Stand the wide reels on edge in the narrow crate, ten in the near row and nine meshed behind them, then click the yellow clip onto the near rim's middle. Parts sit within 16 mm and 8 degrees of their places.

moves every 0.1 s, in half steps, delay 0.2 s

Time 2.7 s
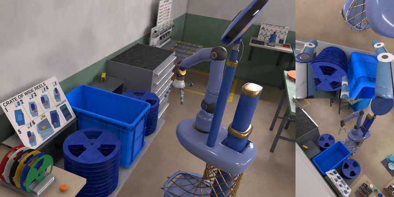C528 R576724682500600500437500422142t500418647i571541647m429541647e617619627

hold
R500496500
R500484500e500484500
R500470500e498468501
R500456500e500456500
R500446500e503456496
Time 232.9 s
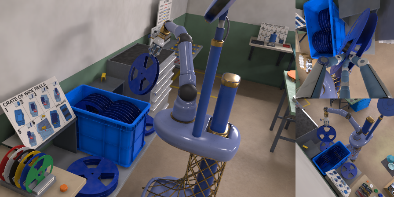C528 R522663728463591483576541551000t500492645i504504646m495504646e568613661

R395448429526470489500
R394458423526472494500
R397466417524474496500
R399472412524476496500
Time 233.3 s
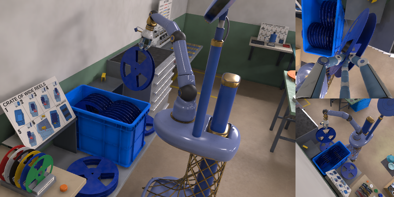C528 R503650716477597493565520573000t500492645i504504646m495504646e556608652

R405478405521480498500
R409484399519484499500
R415490394514488503500
R420496390512490504500
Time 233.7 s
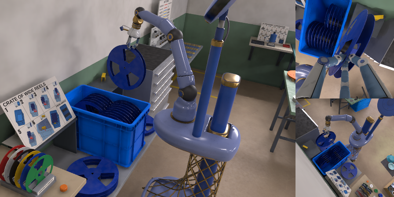C528 R481645699480598507551505586000t500492645i504504646m495504646e550602638

R423498387510492502500m538478455e488490460
R424500389508494503500e483496468
R430502399506496504500
R438504407506496504500
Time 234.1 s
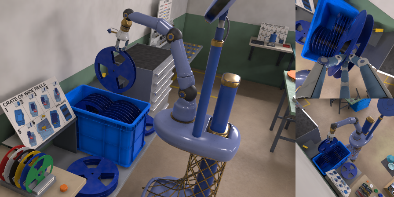C528 R464644676479597515544496589000t500492645i504504646m495504645e547599628

R445506419505496502500
R452510431505496502500
R462514444505496502500
R470514454
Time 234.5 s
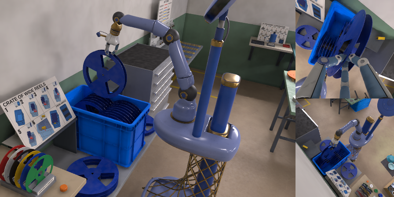C528 R450645656477596518542493590000t500493645i504504646m495504645e541599622

R479512465503498501500
R484510476
R493504488501498502500
R498500496
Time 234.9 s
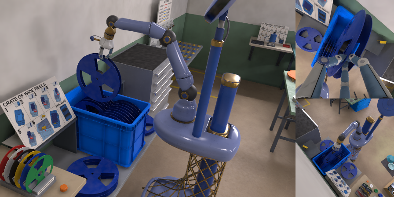C528 R443648646476595520540491591000t500493645i504504646m495504645e537601619

hold
hold
R493508505
R488522512503500501500
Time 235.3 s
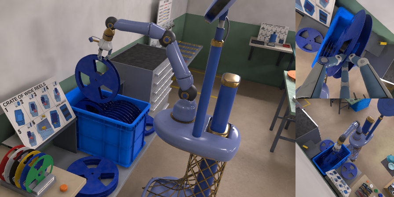C528 R442649645475595520540491591000t500493645i504504646m495504645e537601619

R479538517503498501500
R472550522502496499500
R466566527502496499500
R461580527
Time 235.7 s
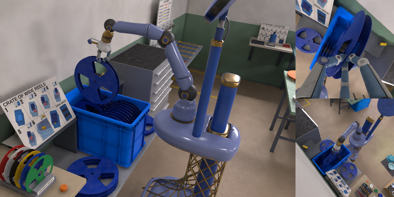C528 R439654647475595521539490591000t500493645i504504646m495504645e535602620

R462590522503498501500
R466592516e465532521
R472596511
R480598508
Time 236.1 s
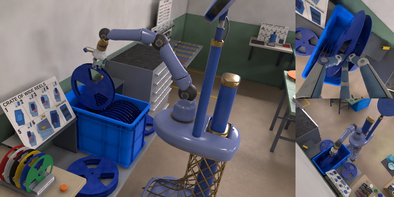C528 R432670652476595521537489592000t500493645i504504646m495504646e527609623

R487598505
R490598502
R493600503
R494600502
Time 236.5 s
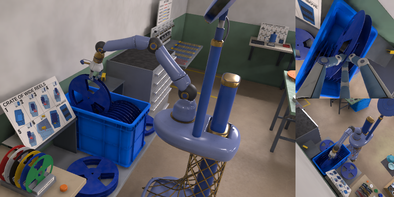C528 R427691654476595522537488592000t500493645i504504646m495504646e520615627

R494600502
R496600502e472538511
R498602501e472542511
R499598503
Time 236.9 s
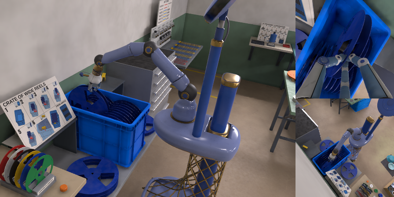C528 R425712655476595522537488592000t500493645i504504646m495504646e514622628

R501580502
R504560505503502501500
R506542508504502500500
R503532507504500500500
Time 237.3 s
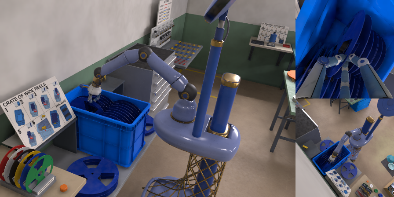C528 R424733656476595522536488592000t500493645i504504646m495504646e508631630

R502526506
R502520504503500501500
R503518501
R502514499
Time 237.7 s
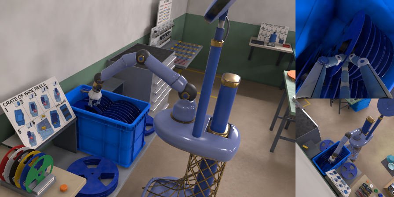C528 R425740657476594524537486592000t500493645i504504646m495504646e506635629

R500506500
hold
R500504500
hold
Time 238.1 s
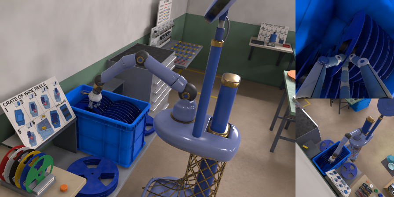C528 R425743657476594525537486592000t500493645i504504646m495504645e505637629

hold
hold
hold
hold
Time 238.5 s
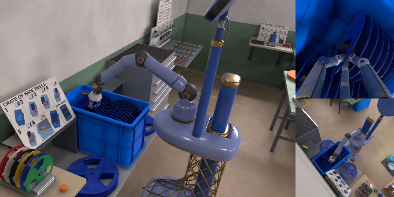C528 R425743657476594525537486592000t500493645i504504646m495504645e505637628

R500506500499500498500t500518489i475485480m523486481
Rt500499500i499500500m501500500
Ri501500500m499500500
R501504502t500499500i501500500m499500500
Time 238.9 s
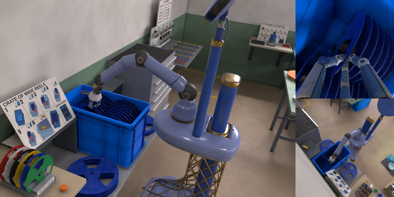C528 R425743657476594524537486592000t500493645i504504647m495504646e505637629

R501492502t500499500i501500499m499500499
R502472499t500498500i501500499m499500499
R504426500498500501500t500490500i510504499m493504500
R513384499494502500500t500484500i516507499m489506500e544434512
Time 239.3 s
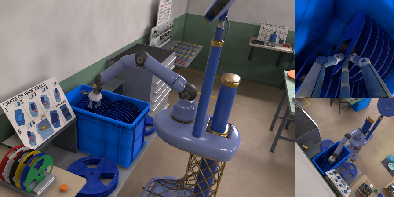C528 R425743657476594524537486592003t500489646i507506647m492506647e505637629

R530366499488504498500t500487501i514506500e559426517
R544366497484506494500t500495501i507503500m493503500e564428514
R558370493483508490500t500501500e567432509
R566374492483512490500t500502500i499500500e567436505
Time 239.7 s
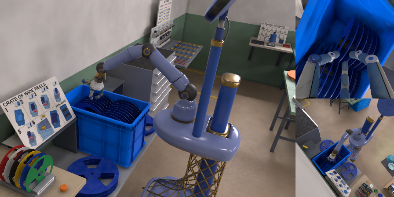C528 R430720657477595520539490592029t500475646i520512646m483511646e513625630

R574378495480512489500
R579384502478514489500
R593408522474518495500
R610436541472522501500
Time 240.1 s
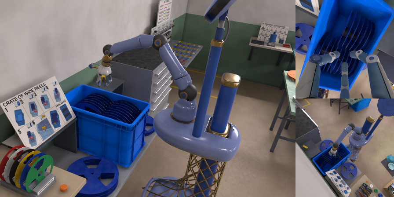C528 R444694656484598509546499589030t500477646i520512646m481511646e528611631

R622462560470526506500
R625482567472528510500
R627490571473528513500
R628492573473528513500
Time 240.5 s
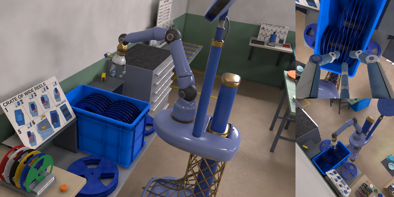C528 R467682664481598494559517579030t500477646i520512646m481511646e546601632

R628492573476528514500
R627494571476528516500
R626494569479530517500
R626496569479530517500
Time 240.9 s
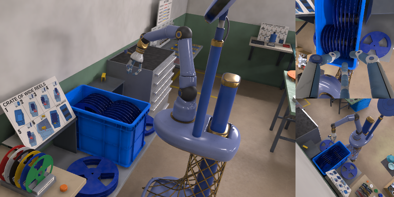C528 R492680679467593482571537561030t500477646i520512646m481511646e561596632

R623514566482530518500
R615540558484530520500e548512537
R595578541490528517500
R573610524492526516500
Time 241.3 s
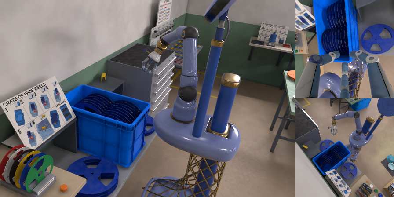C528 R515680691453585478575552541030t500477646i520512646m481511646e571596634

R560628514495524515500
R557630513497522514500
R557630511497522514500
R554630510497524514500e568572576
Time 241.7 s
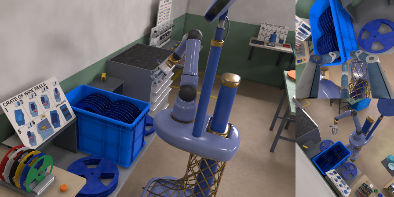C528 R533704698437576484573565521030t500477646i520512646m480511646e580601646

R554632510499524513500
R556630509500524515500
R554630510500522515500
R554630510500522515500
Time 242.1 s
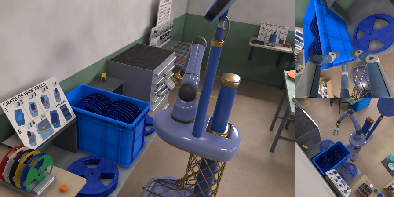C528 R544732700427568494567574508030t500477646i520512646m480511646e593616662

R554630510502524514500
R554632510502524514500
R551632509504524514500
R549634508504524516500e568654491
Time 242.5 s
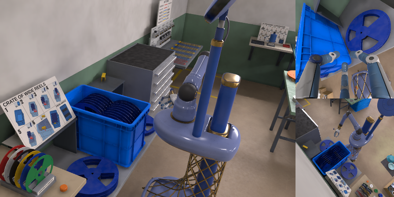C528 R555759703419558506558581497030t500477646i520512646m480511646e611642673

R542636507504524516500
R531638502505522517500
R520640501505520517500
R509638501505520517500
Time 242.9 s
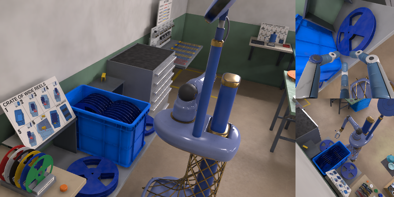C528 R563783704415549518548587491030t500477646i520512646m480511646e624674673

R489616505505518513500
R472588510504514509500
R461552516502510506500
R460524519
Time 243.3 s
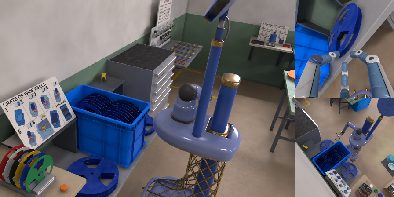C528 R564812705412536531534593488030t500477646i520512646m480511646e623709665

R475508513500504500500
hold
hold
hold
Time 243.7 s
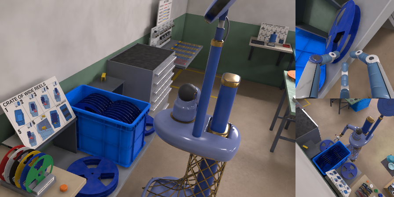C528 R557818708412534534532594488030t500477646i520512646m480511646e616719663

R486498508t500504500i496498500m504498500
R472498516
R465500519t500504500i496497500m504498500
R462498518t500504500i496497500m504498500
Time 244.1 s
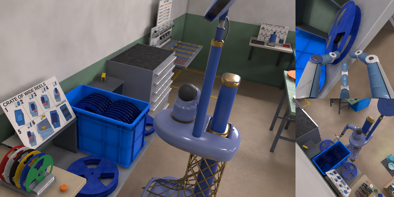C528 R557817708413534535532594487028t500478646i519511646m481511646e616718663

R467498514t500504500i496497500m504498500
R472500510t500504500i496498500m504498500
R482500508t500504500i496498500m504497500
R489500505t500504500i496498500m504497500
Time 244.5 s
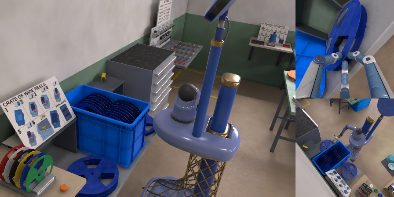C528 R548817712413534535532594487016t500484646i514508647m486508646e612719665

Rt500504500i496497500m504497500
Rt500504500i496497500m504497500
Ri495497500m505497500
Rt500499500i495497500m505497500
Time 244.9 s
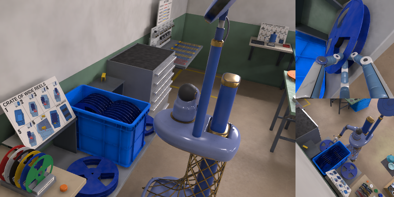C528 R546818713413534535532594487006t500488647i510506647m490506647e610719665

R500496500t500507497i491495495m509495495
R500480500t500521487i475485479m525485479
R501460502t500533475i463478459m537478459
R503436501500498500500t500535472i461477453m539477453
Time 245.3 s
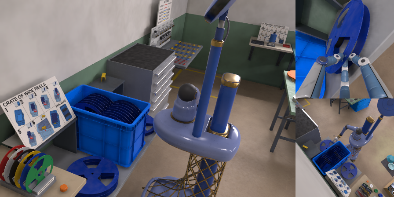C528 R546817713413534535532594487001t500489647i506504647m494504647e611719665

R505416502
R505390507498494496500e546392522
R506372510498490494500m538477455
R504364516496484491500i462477455
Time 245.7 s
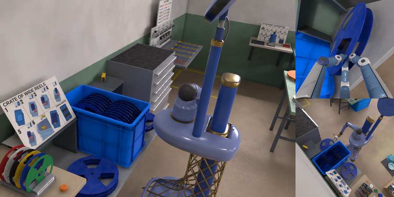C528 R547803713413535535533594487000t500493645i505504646m495504645e618707669

R501362523495480489500
R498362527495478487500
R496362528496478486500
R494362528496476486500
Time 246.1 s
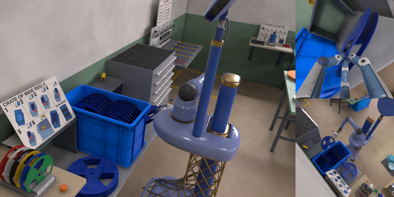C528 R548775717413544524542590488000t500492645i504504646m496504646e621677674

R492360527496476486500
R487360527498476484500
R487360527500476485500
R487362527500476485500
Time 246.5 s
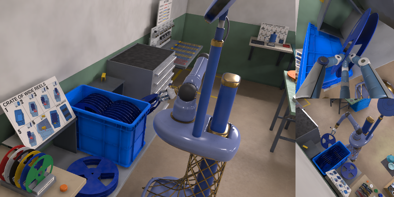C528 R547747722417555510555584494000t500492645i505504645m496504645e609646676

R486362523498476486500
R483362522500476485500
R481362521500476485500
R478362520501476482500
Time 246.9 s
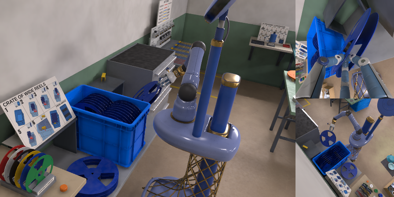C528 R545719726424565497565576503000t500492645i505504645m496504645e595625669

R473362518503474481500
R460366512507470480500e460480486
R447374507509468479500
R435386501512466476500
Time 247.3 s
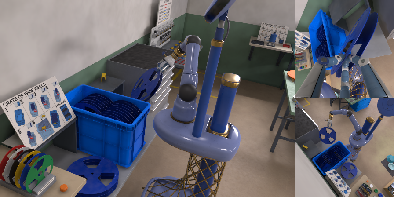C528 R541691730436576486574565517000t500492645i505504645m496504645e584615663

R427400491516464476500
R424410484519464477500
R424414477521466478500
R419420466524466479500
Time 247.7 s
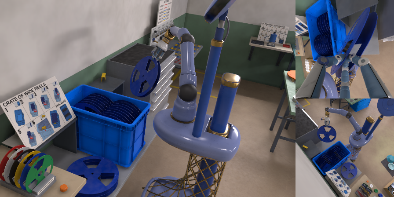C528 R528669729455588481577548542000t500492645i505504645m496504645e573613661

R412428454525468481500
R403440438524468486500
R397450430524470490500
R394458423526472494500
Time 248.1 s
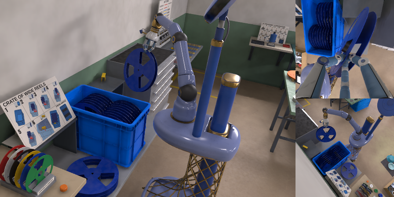C528 R511654722473596489570527566000t500492645i505503645m496504645e561611657

R394466416526474496500
R398472410524476496500
R405478405521480498500
R410484399517484499500
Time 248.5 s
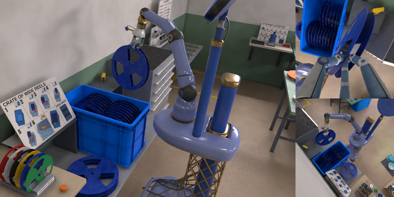C528 R489646706480598502556510583000t500492645i505503645m495503645e552604644

R419490393513488501500
R424496389512492502500
R425498386510494502500
R425500386508494503500e487494464
